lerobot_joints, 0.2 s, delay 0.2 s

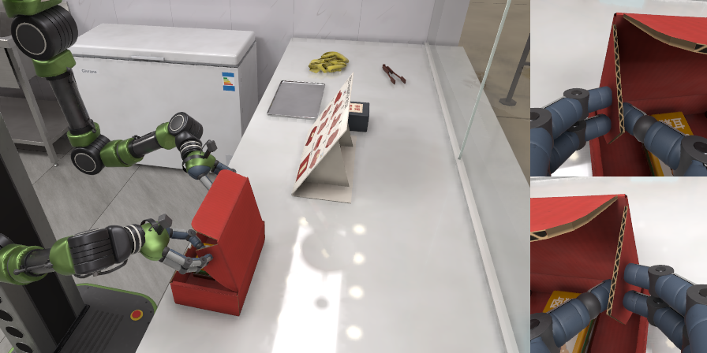R joints 4 -1 119 60 -76 58, 603 -126 978, 85 24 -47, 24 -97 -6, 1, tips 0 -7 143, 12 12 146, -12 10 145. L joints 1 -1 119 59 -75 59, 601 102 977, 84 -26 -47, -25 -96 7, 0, tips 0 5 143, 12 -12 146, -12 -12 144. Torso joints 586. Base. Camera 887 -710 1661, -19 78 -60, 97 23 -1
{"right_j1.pos": 4.5, "right_j2.pos": -1.2, "right_j3.pos": 118.9, "right_j4.pos": 60.2, "right_j5.pos": -76.5, "right_j6.pos": 57.6, "right_grip.pos": 0, "right_thumb_x.pos": 0.0, "right_thumb_y.pos": -7.1, "right_thumb_z.pos": 142.5, "right_index_x.pos": 11.5, "right_index_y.pos": 11.6, "right_index_z.pos": 145.8, "right_middle_x.pos": -11.5, "right_middle_y.pos": 9.7, "right_middle_z.pos": 145.0, "left_j1.pos": 1.1, "left_j2.pos": -1.3, "left_j3.pos": 118.9, "left_j4.pos": 59.0, "left_j5.pos": -74.5, "left_j6.pos": 59.0, "left_grip.pos": 0, "left_thumb_x.pos": 0.0, "left_thumb_y.pos": 5.0, "left_thumb_z.pos": 142.8, "left_index_x.pos": 11.5, "left_index_y.pos": -11.8, "left_index_z.pos": 146.3, "left_middle_x.pos": -11.5, "left_middle_y.pos": -12.3, "left_middle_z.pos": 144.3, "t1.pos": 586.2, "forward.pos": 0.0, "left.pos": 0.0, "turn_left.pos": 0.0}

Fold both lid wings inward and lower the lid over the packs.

{"right_j1.pos": 8.3, "right_j2.pos": -9.2, "right_j3.pos": 114.1, "right_j4.pos": 71.7, "right_j5.pos": -74.6, "right_j6.pos": 34.4, "right_grip.pos": 0, "right_thumb_x.pos": 0.0, "right_thumb_y.pos": -0.6, "right_thumb_z.pos": 140.0, "right_index_x.pos": 11.5, "right_index_y.pos": 2.7, "right_index_z.pos": 142.6, "right_middle_x.pos": -11.5, "right_middle_y.pos": 5.5, "right_middle_z.pos": 143.4, "left_j1.pos": 4.8, "left_j2.pos": -9.0, "left_j3.pos": 113.5, "left_j4.pos": 71.5, "left_j5.pos": -72.5, "left_j6.pos": 34.7, "left_grip.pos": 0, "left_thumb_x.pos": 0.0, "left_thumb_y.pos": -1.8, "left_thumb_z.pos": 139.4, "left_index_x.pos": 11.5, "left_index_y.pos": -0.2, "left_index_z.pos": 142.1, "left_middle_x.pos": -11.5, "left_middle_y.pos": -10.8, "left_middle_z.pos": 144.2, "t1.pos": 585.8, "forward.pos": 0.0, "left.pos": 0.1, "turn_left.pos": 0.0}
